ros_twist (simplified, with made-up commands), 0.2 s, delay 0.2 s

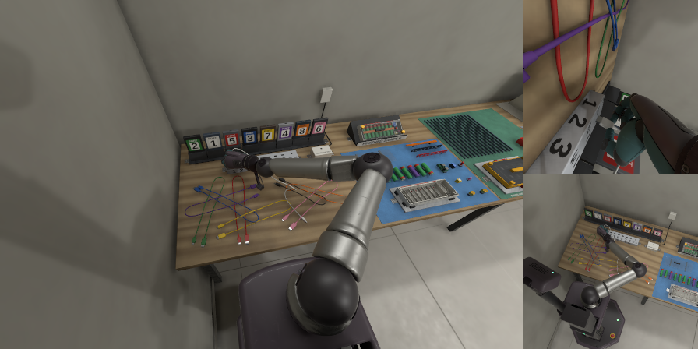R 676 145 61, 90 4 -42, -4 100 0, 2, tips 18 34 105, 18 58 107, 6 45 62, -10 43 56, -22 42 51. Base. Camera 16 138 765, 60 -12 -79, -19 -98 0

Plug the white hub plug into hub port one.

twist: {linear: {x: -0.005, y: -0.002, z: 0.005}, angular: {x: -0.10, y: -0.03, z: -0.04}}
gripper: {position: 0.000}
thumb: {thumb_x: 0.000, thumb_y: 0.000, thumb_z: 0.000}
index: {index_x: 0.000, index_y: 0.000, index_z: 0.000}
middle: {middle_x: 0.000, middle_y: 0.000, middle_z: 0.000}
ring: {ring_x: 0.000, ring_y: 0.000, ring_z: 0.000}
little: {little_x: 0.000, little_y: 0.000, little_z: 0.000}
cmd_vel: {linear: {x: 0.000, y: 0.000}, angular: {z: 0.00}}
